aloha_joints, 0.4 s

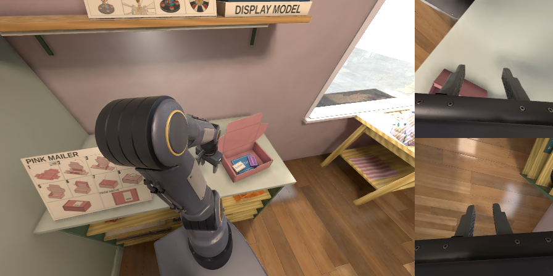R joints -17 10 -13 124 -26 44 21, 368 -219 129, 11 1 -99, 0 100 1, 28. L joints 56 -18 8 135 -14 48 -17, 183 381 135, 1 0 -100, -40 92 -1, 60. Torso joints 543. Base. Head 62 46. Camera 9 71 698, 33 61 -72, 88 -47 0
[0.984, -0.313, 0.139, 2.356, -0.238, 0.839, -0.301, 0.55, -0.294, 0.178, -0.235, 2.163, -0.450, 0.762, 0.367, 0.26, 0.543, 0.000, 0.000, 0.000, 1.077, 0.804]

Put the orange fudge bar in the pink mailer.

[1.091, -0.308, -0.161, 2.155, -0.189, 0.967, -0.628, 0.55, -0.294, 0.177, -0.235, 2.163, -0.450, 0.762, 0.367, 0.26, 0.542, 0.000, 0.000, 0.000, 1.076, 0.803]
